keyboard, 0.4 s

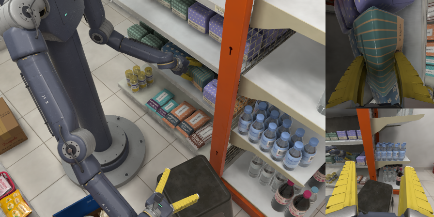R 5 1182 545, 67 7 74, 72 16 -67, 110. L 93 1414 1314, 65 69 33, -57 72 -40, 73. Camera 1509, -5 80 60, 100 6 0

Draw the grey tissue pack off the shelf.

L> x4
